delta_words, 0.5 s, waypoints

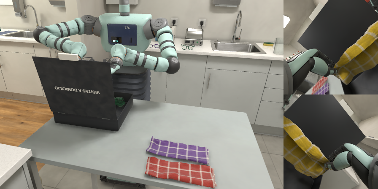R -345 407 970, -7 93 -37, -20 -37 -91, 0, tips 12 30 105, 17 43 106, 3 43 105. L -153 406 928, -7 93 -37, 19 37 91, 0, tips 13 -29 105, 18 -41 105, 4 -42 105. Base. Camera 598, 0 43 90, 100 -1 0

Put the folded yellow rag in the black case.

R left 15 down 85 near 46 tipnear 10 tipleft 2t502516494i500491496m501495498 L left 13 down 86 near 47 tipnear 10 tipleft 3t502481493i499510496m501504497 B500500500
